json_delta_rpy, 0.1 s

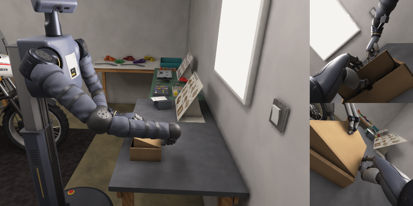R 585 -105 855, -1 17 -98, -2 98 17, 0, tips 33 78 95, 29 111 121, 5 40 64, -10 37 59, -22 37 55. L 440 -23 909, 61 -7 -79, -78 10 -62, 40, tips 16 -20 125, 22 -75 126, 4 -74 125, -12 -71 121, -27 -71 110. Base. Camera 527 -1066 1487, 0 93 -37, 100 1 2

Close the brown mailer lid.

{"left": {"position": {"x": -2.7, "y": 0.6, "z": -1.7}, "rotation": {"roll": 0.5, "pitch": 4.4, "yaw": 0.0}, "grip": 0.44, "thumb": {"thumb_x": 0.3, "thumb_y": 2.2, "thumb_z": 0.5}, "index": {"index_x": 0.1, "index_y": -1.8, "index_z": 0.2}, "middle": {"middle_x": 0.0, "middle_y": -1.6, "middle_z": 0.2}, "ring": {"ring_x": 0.0, "ring_y": -2.4, "ring_z": 0.1}, "little": {"little_x": 0.0, "little_y": -1.0, "little_z": 0.0}}}
